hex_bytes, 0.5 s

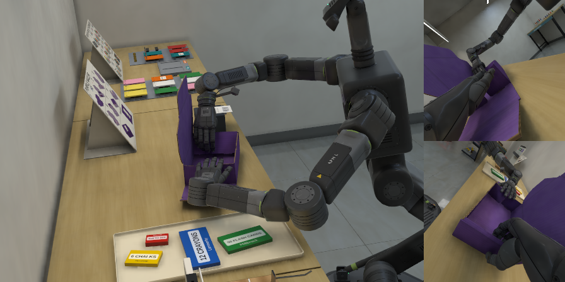R -65 807 1895, 0 100 -4, -10 -4 -99, 32, tips 15 25 124, 21 71 125, 4 73 125, -13 71 122, -28 71 109. L -56 844 1622, 3 83 56, -13 56 -82, 30, tips 56 -104 74, 27 -144 96, 4 -153 102, -18 -145 97, -40 -123 85. Base. Camera 1643, -3 38 92, 100 8 0

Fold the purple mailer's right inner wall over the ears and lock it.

7FD7A77F57528027FED658028707E48017BF7F78007C57FC8008008007FE7D5800800800800800800800D7E8008008007FC7F47F9800800800800800800800800800800800800
